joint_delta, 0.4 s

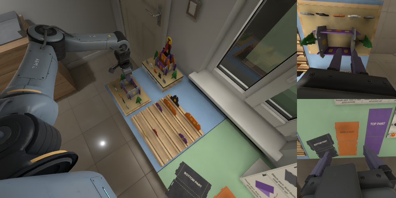R joints -35 129 9 125 -46 9 143, 370 -385 254, 0 0 -100, 0 -100 0, 94. L joints 84 67 -110 78 -65 3 86, 453 535 132, -1 1 -100, 28 96 0, 29. Torso joints 550. Base. Head 47 63. Camera 203 47 839, 31 34 -89, 74 -68 0

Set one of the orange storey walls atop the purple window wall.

R500500500500500500500500 L511449499555490474429500 B500500500 E500500
